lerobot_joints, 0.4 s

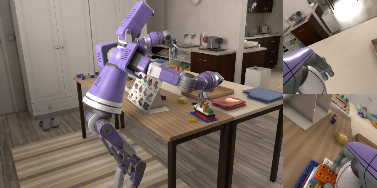R joints 78 56 -60 76 107 -73 -74, 505 -283 890, 0 0 -100, 13 99 0, 16, tips 17 25 107, 17 67 108, 6 45 65, -10 42 58. L joints 119 34 -82 57 61 -77 48, 702 289 1114, 0 0 -100, -91 -41 0, 43, tips 15 -17 124, 24 -75 125, 6 -75 125, -10 -40 66. Torso joints 453. Base. Camera -704 -1502 1498, 49 82 -30, 85 -52 -3
{"right_j1.pos": 78.0, "right_j2.pos": 56.3, "right_j3.pos": -59.8, "right_j4.pos": 76.2, "right_j5.pos": 107.2, "right_j6.pos": -72.8, "right_j7.pos": -74.1, "right_grip.pos": 17, "right_thumb_x.pos": 17.5, "right_thumb_y.pos": 25.0, "right_thumb_z.pos": 106.5, "right_index_x.pos": 17.2, "right_index_y.pos": 67.3, "right_index_z.pos": 107.9, "right_middle_x.pos": 6.4, "right_middle_y.pos": 44.6, "right_middle_z.pos": 64.5, "right_ring_x.pos": -9.8, "right_ring_y.pos": 42.1, "right_ring_z.pos": 57.5, "left_j1.pos": 119.2, "left_j2.pos": 34.1, "left_j3.pos": -81.9, "left_j4.pos": 57.1, "left_j5.pos": 60.9, "left_j6.pos": -76.7, "left_j7.pos": 47.9, "left_grip.pos": 45, "left_thumb_x.pos": 15.1, "left_thumb_y.pos": -17.4, "left_thumb_z.pos": 124.1, "left_index_x.pos": 23.7, "left_index_y.pos": -75.4, "left_index_z.pos": 125.1, "left_middle_x.pos": 6.2, "left_middle_y.pos": -75.5, "left_middle_z.pos": 124.8, "left_ring_x.pos": -10.1, "left_ring_y.pos": -40.4, "left_ring_z.pos": 66.1, "t1.pos": 453.2, "forward.pos": 0.0, "left.pos": 0.0, "turn_left.pos": 0.0}

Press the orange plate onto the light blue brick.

{"right_j1.pos": 78.6, "right_j2.pos": 56.7, "right_j3.pos": -59.5, "right_j4.pos": 76.9, "right_j5.pos": 107.2, "right_j6.pos": -73.5, "right_j7.pos": -73.3, "right_grip.pos": 22, "right_thumb_x.pos": 17.5, "right_thumb_y.pos": 21.8, "right_thumb_z.pos": 106.7, "right_index_x.pos": 17.3, "right_index_y.pos": 71.4, "right_index_z.pos": 108.0, "right_middle_x.pos": 6.4, "right_middle_y.pos": 44.7, "right_middle_z.pos": 64.5, "right_ring_x.pos": -9.8, "right_ring_y.pos": 41.3, "right_ring_z.pos": 58.2, "left_j1.pos": 119.2, "left_j2.pos": 34.1, "left_j3.pos": -81.9, "left_j4.pos": 57.1, "left_j5.pos": 60.9, "left_j6.pos": -76.7, "left_j7.pos": 47.9, "left_grip.pos": 45, "left_thumb_x.pos": 15.2, "left_thumb_y.pos": -17.5, "left_thumb_z.pos": 124.1, "left_index_x.pos": 23.6, "left_index_y.pos": -76.2, "left_index_z.pos": 125.0, "left_middle_x.pos": 6.2, "left_middle_y.pos": -76.2, "left_middle_z.pos": 124.7, "left_ring_x.pos": -10.1, "left_ring_y.pos": -40.4, "left_ring_z.pos": 65.9, "t1.pos": 453.2, "forward.pos": 0.0, "left.pos": 0.0, "turn_left.pos": 0.0}
